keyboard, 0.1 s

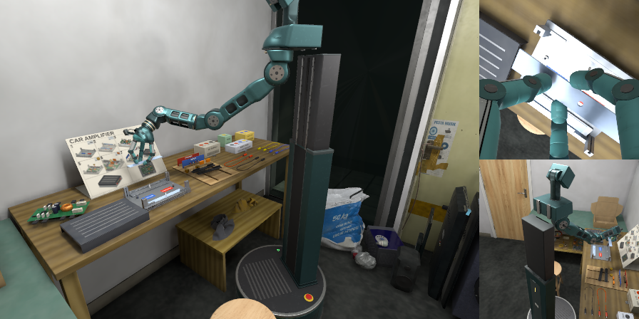R -465 416 1084, -19 95 -25, 61 31 73, 25, tips 0 -18 151, 19 11 152, -20 12 152. Base. Camera 1422, 0 35 94, 100 0 0

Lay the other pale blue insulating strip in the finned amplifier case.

> f8 x15
